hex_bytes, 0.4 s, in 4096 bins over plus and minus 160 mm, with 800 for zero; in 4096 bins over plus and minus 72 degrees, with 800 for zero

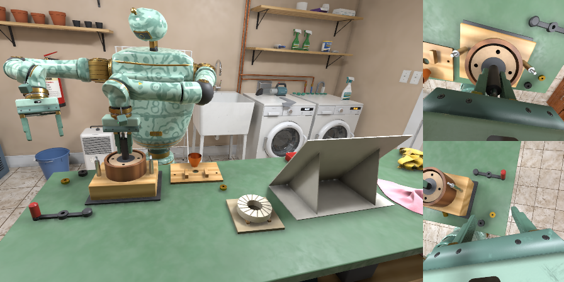R -541 297 681, 29 87 -40, -81 0 -58, 76. L -281 338 683, 0 100 0, -99 0 -17, 24. Base. Camera 493, 2 39 92, 100 -6 0

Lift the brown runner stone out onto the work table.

8008008008008008004FD7F37FD559800800800FFF800800800
